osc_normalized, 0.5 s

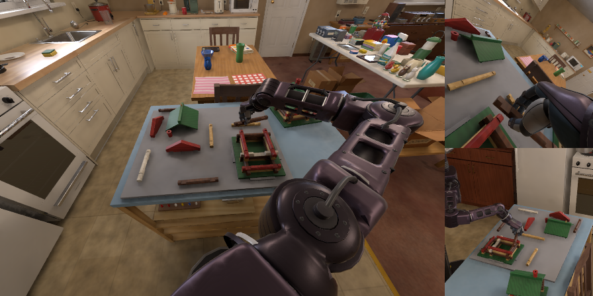R 393 -474 956, 0 0 -100, 90 -43 0, 13, tips 13 26 104, 19 52 106, 5 52 105, -9 36 47, -18 35 43. Base. Head -45 49. Camera 105 -58 1357, 47 -46 -76, -70 -71 0

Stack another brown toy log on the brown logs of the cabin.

[-0.111, -0.026, -0.162, 0.000, 0.005, -0.361, 0.99, 0.000, 0.000, 0.000, 0.000, 0.000, 0.000, 0.000, 0.000, 0.000, 0.000, 0.000, 0.000, 0.000, 0.000, 0.000, 0.000, 0.000, 0.000, 0.000, 0.000]
